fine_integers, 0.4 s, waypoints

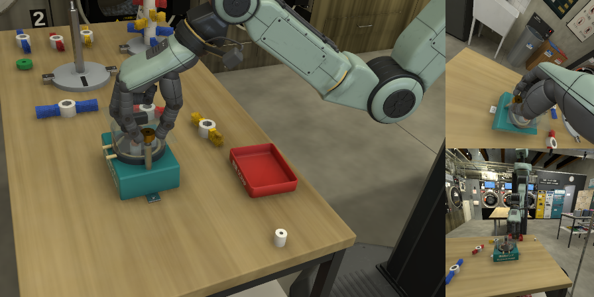R 687 -135 140, 4 -1 -100, 98 -21 5, 20, tips 20 33 149, 31 71 150, 8 75 150, -13 48 79. Camera 837 472 567, -35 -72 -59, -92 39 8
68683,-13478,13981,24192,19476,450,2001,1970,3340,14863,3079,7054,15035,850,7450,14983,-1335,4824,7938

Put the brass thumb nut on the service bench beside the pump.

68682,-13473,14091,22795,21133,479,229,1970,4310,14711,2993,6768,14837,750,6881,14830,-1336,4855,7460
